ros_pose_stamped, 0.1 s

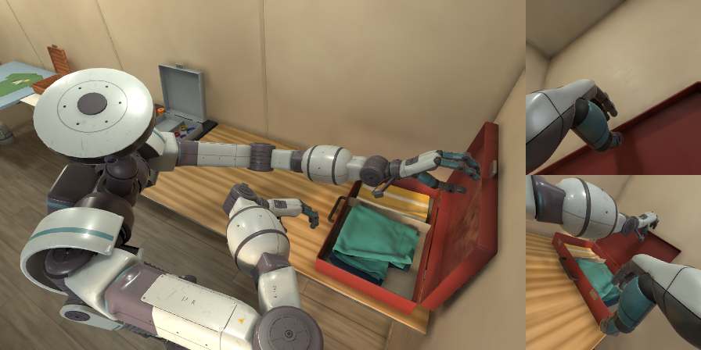R 602 25 201, 33 0 -94, 94 2 33, 80, tips 21 8 153, 30 109 155, 5 108 155. L 1055 -46 425, 81 -56 -17, -15 9 -98, 37, tips 22 -30 153, 30 -87 155, 6 -87 154. Base. Camera 473 -585 1006, 3 74 -67, 100 -7 -4
right_pose: {position: {x: 0.6017, y: 0.0248, z: 0.2008}, orientation: {x: 0.691, y: 0.703, z: 0.119, w: 0.120}}
right_gripper: {position: 0.0801}
right_thumb: {thumb_x: 0.0211, thumb_y: 0.0078, thumb_z: 0.1532}
right_index: {index_x: 0.0298, index_y: 0.1085, index_z: 0.1547}
right_middle: {middle_x: 0.0055, middle_y: 0.1080, middle_z: 0.1546}
left_pose: {position: {x: 1.0549, y: -0.0459, z: 0.4245}, orientation: {x: -0.356, y: 0.678, z: -0.571, w: 0.295}}
left_gripper: {position: 0.0373}
left_thumb: {thumb_x: 0.0215, thumb_y: -0.0295, thumb_z: 0.1530}
left_index: {index_x: 0.0300, index_y: -0.0871, index_z: 0.1547}
left_middle: {middle_x: 0.0059, middle_y: -0.0873, middle_z: 0.1542}
base: {forward: 0.0000, left: 0.0000, turn_left: 0.000}

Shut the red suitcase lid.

right_pose: {position: {x: 0.6017, y: 0.0247, z: 0.2007}, orientation: {x: 0.691, y: 0.703, z: 0.119, w: 0.120}}
right_gripper: {position: 0.0802}
right_thumb: {thumb_x: 0.0212, thumb_y: 0.0080, thumb_z: 0.1531}
right_index: {index_x: 0.0298, index_y: 0.1087, index_z: 0.1547}
right_middle: {middle_x: 0.0055, middle_y: 0.1075, middle_z: 0.1546}
left_pose: {position: {x: 1.0571, y: -0.0481, z: 0.4240}, orientation: {x: -0.356, y: 0.678, z: -0.571, w: 0.295}}
left_gripper: {position: 0.0370}
left_thumb: {thumb_x: 0.0215, thumb_y: -0.0296, thumb_z: 0.1530}
left_index: {index_x: 0.0300, index_y: -0.0872, index_z: 0.1547}
left_middle: {middle_x: 0.0058, middle_y: -0.0877, middle_z: 0.1543}
base: {forward: 0.0001, left: 0.0000, turn_left: 0.000}
